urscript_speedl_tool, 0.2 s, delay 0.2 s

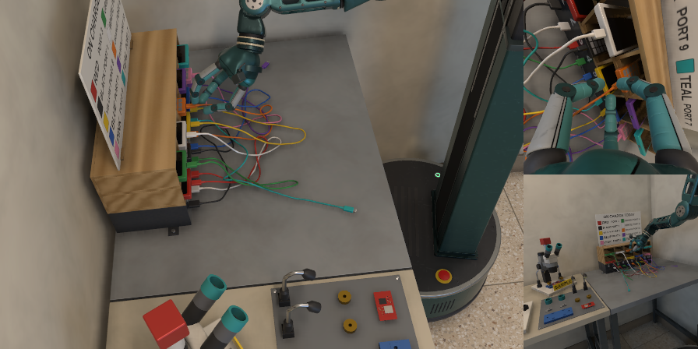R -186 895 924, -74 61 -28, -60 -40 70, 22, tips 0 -19 153, 17 10 152, -17 10 153. Base. Camera 1058, -5 78 62, 100 6 0

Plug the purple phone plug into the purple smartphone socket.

speedl(in_tool([0.004, -0.023, -0.099, 0.00, 0.00, 0.00]), a=5)
rq_move(217)
set_thumb([0.000, 0.000, 0.000])
set_index([0.000, 0.000, 0.000])
set_middle([0.000, 0.000, 0.000])
set_base([0.000, 0.000, 0.00])
